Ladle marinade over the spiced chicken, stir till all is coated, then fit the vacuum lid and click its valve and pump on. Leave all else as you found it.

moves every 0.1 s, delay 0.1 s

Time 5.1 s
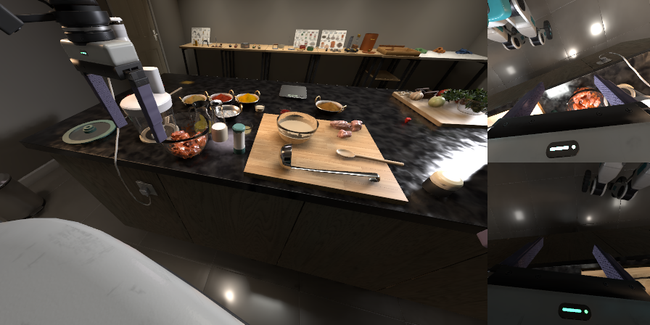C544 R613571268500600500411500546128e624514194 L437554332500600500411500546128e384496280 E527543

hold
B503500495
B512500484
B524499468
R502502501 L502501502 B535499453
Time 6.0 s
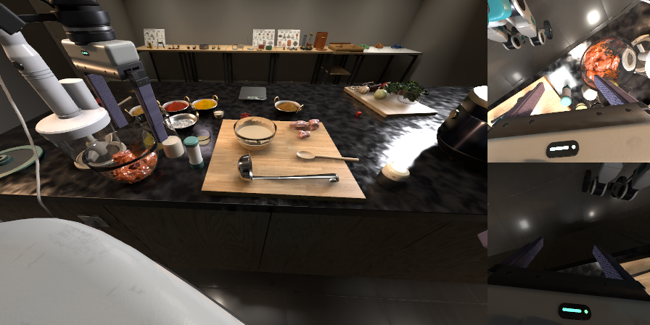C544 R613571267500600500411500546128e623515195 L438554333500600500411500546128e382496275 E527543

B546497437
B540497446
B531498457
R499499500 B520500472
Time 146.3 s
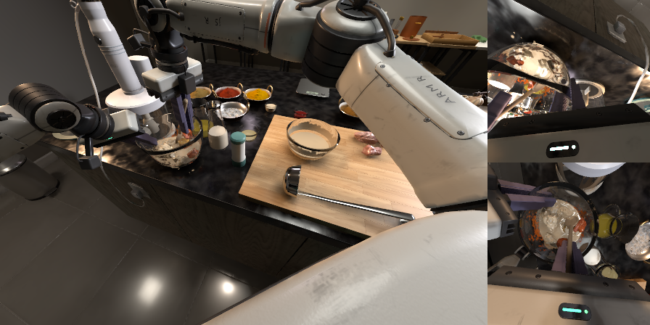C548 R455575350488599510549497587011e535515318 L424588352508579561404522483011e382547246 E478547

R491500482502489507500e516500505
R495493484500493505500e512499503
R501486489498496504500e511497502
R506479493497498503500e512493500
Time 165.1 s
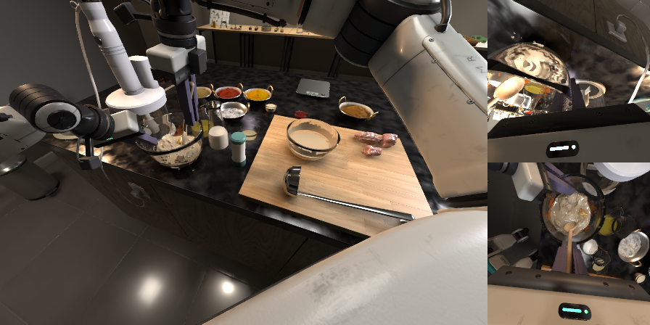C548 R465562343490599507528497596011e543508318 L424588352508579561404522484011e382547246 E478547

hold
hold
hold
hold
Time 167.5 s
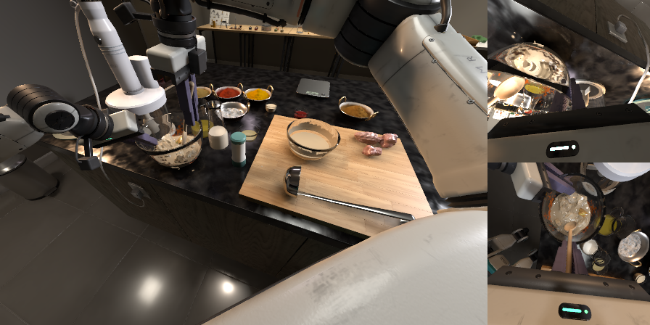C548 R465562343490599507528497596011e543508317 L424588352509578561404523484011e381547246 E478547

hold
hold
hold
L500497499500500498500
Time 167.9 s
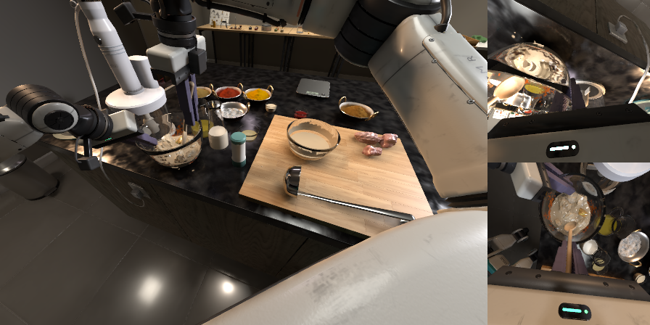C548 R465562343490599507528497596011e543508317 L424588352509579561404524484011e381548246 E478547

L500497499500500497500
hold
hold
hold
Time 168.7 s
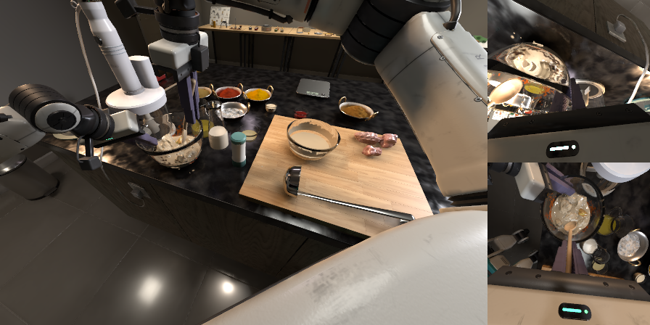C548 R467558342485599508528497596011e549506318 L424588352508578562404522484020e381547246 E478547

R525468493501502511500
R532474491502502511500
R540484489502502511500
R547493487502502510500 L500500499
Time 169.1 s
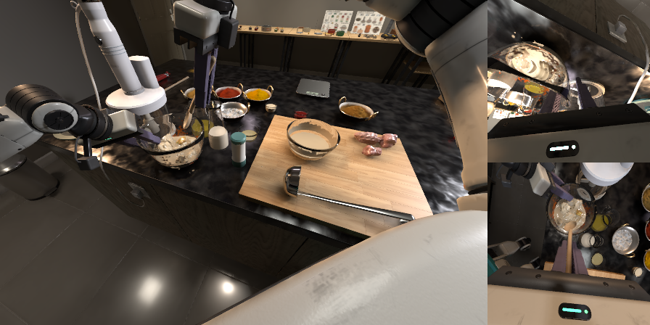C548 R481545338467594513532499595011e573506316 L424588352509578561404524484036e381548246 E478547

R550500487502502509500 L500494495500501503500
R551504487502502508500 L500487490
R551506487502502508500 L499482485
R551507487502502508500 L498478483
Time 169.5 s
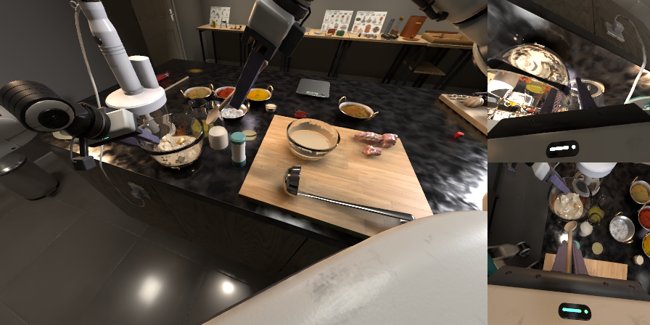C548 R500545333456588517535499594011e601516307 L424584349508579561403521485036e380545244 E478547

R551507487502501507500 L498476482
R552508488502501507500 L498477481
R552509489502501507500 L496477480500499500500
R551509489502501506500 L495479478499498500500
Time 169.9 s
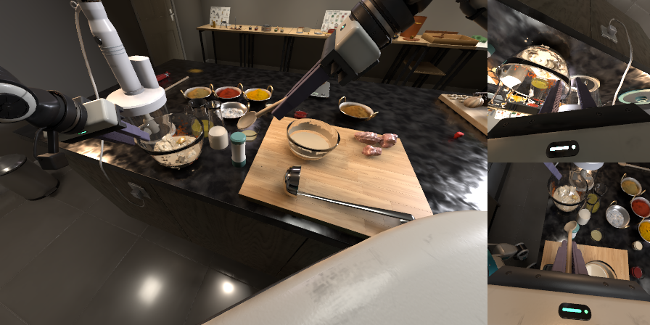C548 R523548327446581522538500593011e623531286 L423574340508578562404521485036e376541239 E478547

R551509489502501506500 L490483474497496501500
R552510489502501506500e519537440 L486487470496494501500
R552510490502501505500 L483491466496492500500e490490478
R551510490502500505500 L480493462495491500500e490490475
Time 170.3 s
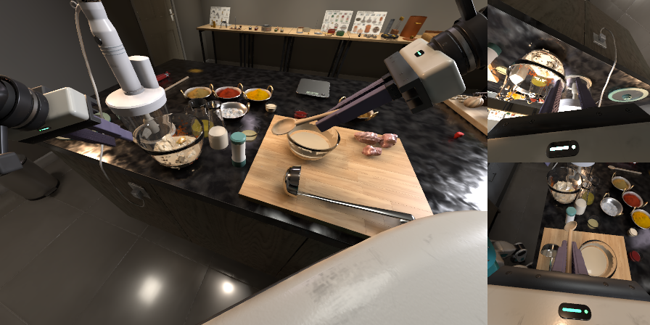C548 R545552322438574527539500592011e632546259 L418567328502580559405520477036e372537231 E478547

R552511490502500505500 L479494461494490501500e492490477
R552512490502501505500 L479494461494490501500
R551514491502501505500 L479494461494490501500
R550516491502501505500 L478494460494490500500
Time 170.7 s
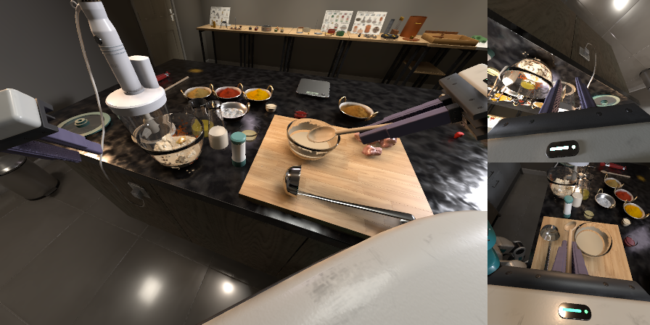C548 R567557318432567530540499591011e630559239 L409564311493585553409517462036e369534220 E478547

R549519491502501505500e489519474 L478495460493489500500
R546523492501500504500e490517481 L479494460493489501500
R541528494501500503500e491513485 L480494461494490501500
R537532494501500502500e493508486 L479494460494490501500
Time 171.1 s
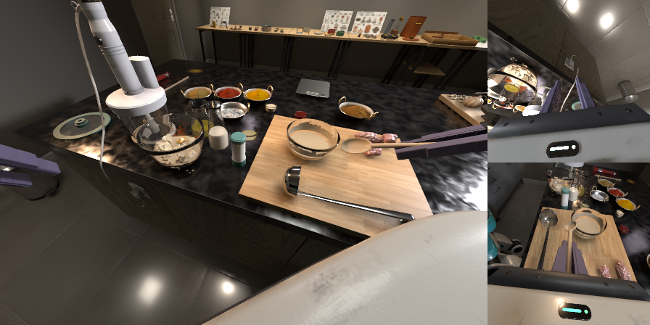C548 R590568314427559533541500591011e626567229 L398561292484589543417512445036e367532208 E478547

R534534494501500502500e496499484 L478494460494490501500
R531534495e498496487 L479494460494490500500
R526532497500501501500e500492490 L480494460494489500500
R520528497501500501500e500494493 L479493461494489501500
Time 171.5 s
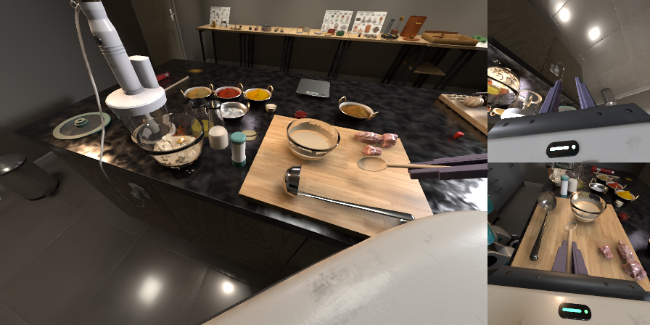C548 R602580312425557534541500591011e624566223 L390558276479592534425507434036e367531197 E478547

R513523498e499498496 L480493462494490501500
R506518499e500497496 L482494464494491501500
R502514500e501494496 L487496474495493501500e503498485
R501512500e501495496 L492498484497496500500e502496488
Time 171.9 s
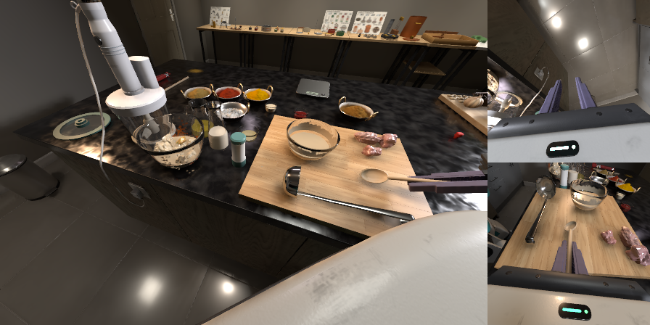C548 R607590311424556534541499591011e625564222 L382556260473593523436501424036e368531188 E478547

R500509501e500497498 L496499493
R500508500499501499500 L499500498
hold
hold
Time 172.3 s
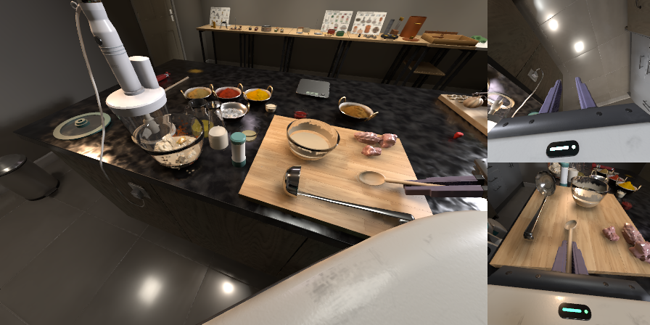C548 R607593311424555535541500591011e624564221 L381556257473594521437499422036e369530186 E478547

hold
hold
hold
L499500501
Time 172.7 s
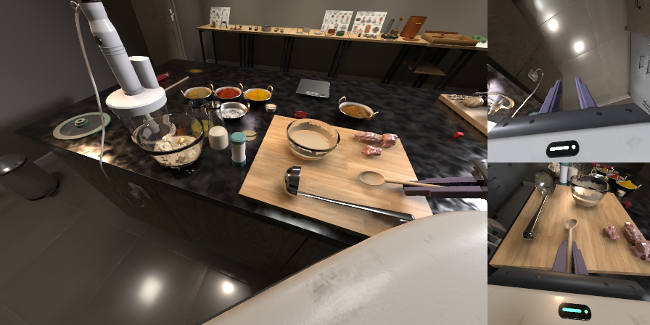C548 R607593311424555535541500591011e624564221 L381556257473594521437499422036e369530186 E478547

hold
hold
hold
E492499
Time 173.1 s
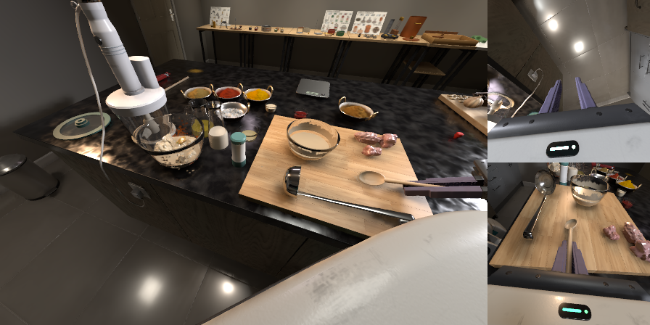C548 R607593311424555535541499591011e624564221 L381556257473594521437499422036e369530186 E478547

E468495
E435491
E406487
E391485
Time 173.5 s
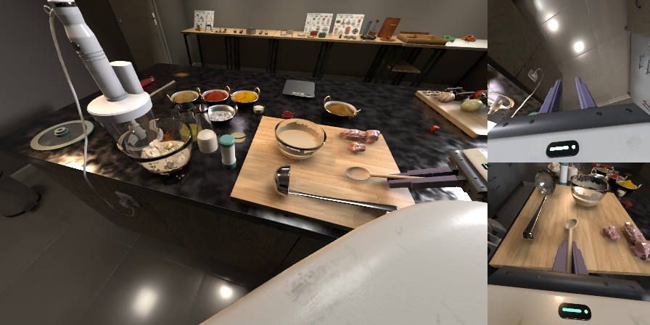C546 R586594332418555517520499598011e623565248 L377556230469594515456499410036e381531158 E465545

E396485
E420489
hold
hold
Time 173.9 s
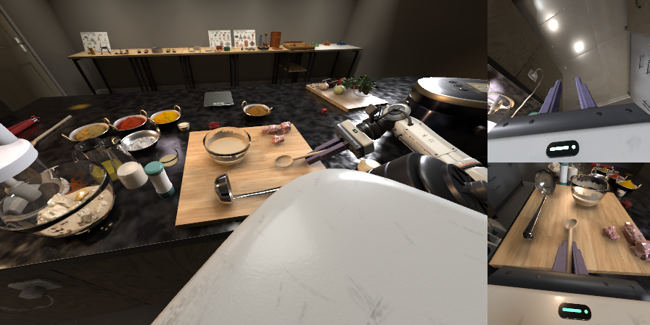C543 R544595356417555487484499599011e608566291 L384557187466594503491499400036e414532121 E445542

hold
hold
hold
hold
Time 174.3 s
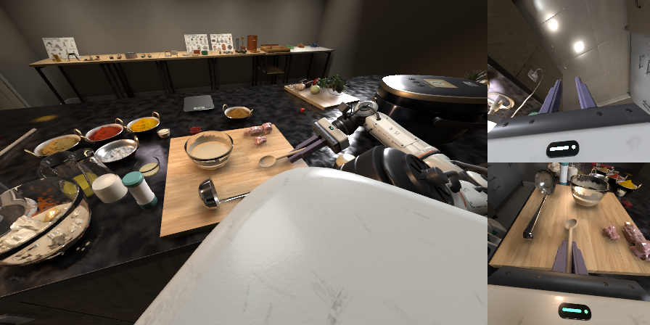C543 R538595358418555484480499598011e605566295 L386557182466594501495499400036e418532117 E442542

hold
R500501501500500499522
hold
hold
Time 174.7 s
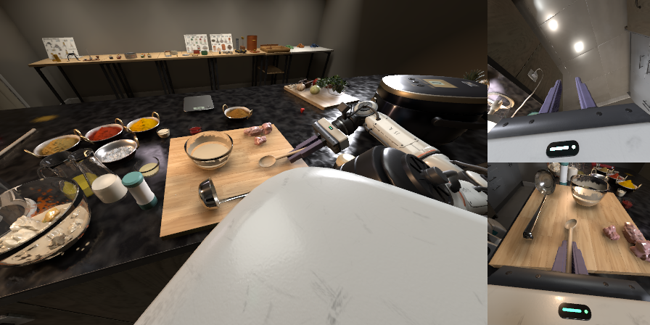C543 R538595358418555484480500598011e605566295 L386557182466594501495499400036e419532117 E442542

R500501500
hold
hold
R502496500
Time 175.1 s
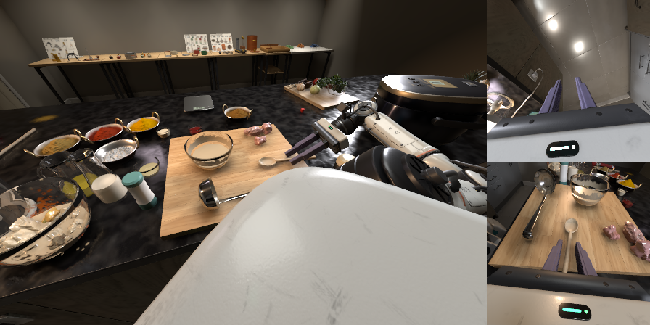C543 R538595358418556484480500598033e605566295 L386557182466594501495499400036e419532117 E442542

R504490501
R507481502
R509475503
R510474505500502500500
